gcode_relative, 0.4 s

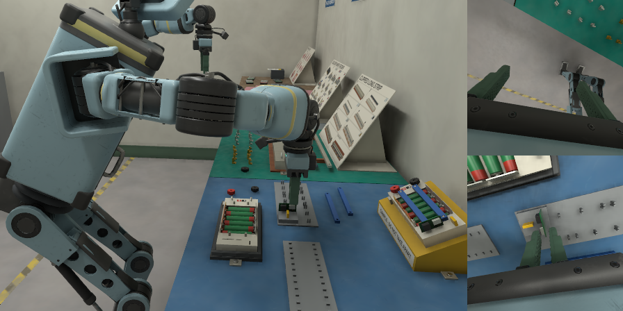R 511 -314 853, 0 0 -100, 23 97 0, 15. L 365 446 1071, 0 0 -100, 0 -100 0, 110. Base. Camera 220 -1155 1257, 16 93 -32, 99 -16 2

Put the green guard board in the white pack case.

T1 G91 G1 X0.6 Y-0.2 Z-7.2
